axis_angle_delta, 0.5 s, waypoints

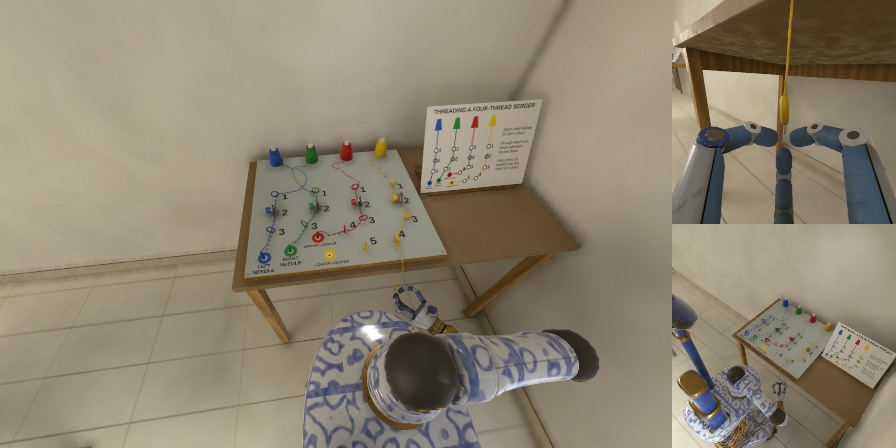R 337 -110 595, 76 65 9, 61 -65 -44, 15, tips 0 -16 133, 14 8 132, -14 8 132. Base. Head -6 51. Camera 15 142 1427, 62 -7 -78, -11 -99 0

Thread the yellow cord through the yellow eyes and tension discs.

position: 1.0 0.8 0.2; rotation: -0.50 0.06 -0.86 0.1; gripper: 1.4; thumb: 0.0 0.0 0.0; index: 0.0 0.0 0.0; middle: 0.0 0.0 0.0
base: 0.0 0.0 0.0
head: 0.1 0.0
